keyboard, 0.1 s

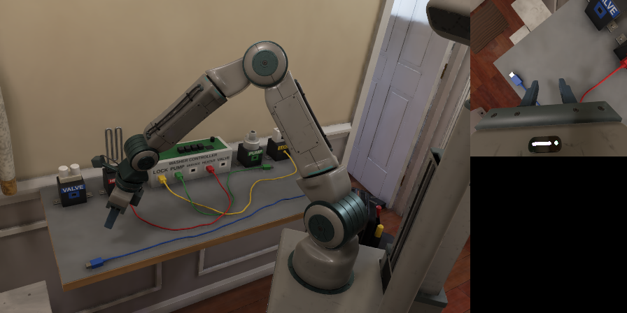R -252 697 828, -36 93 2, 6 0 100, 41. Base. Camera 779, 5 50 86, 99 -10 0

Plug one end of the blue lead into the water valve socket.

> d1 f1 s13 q4
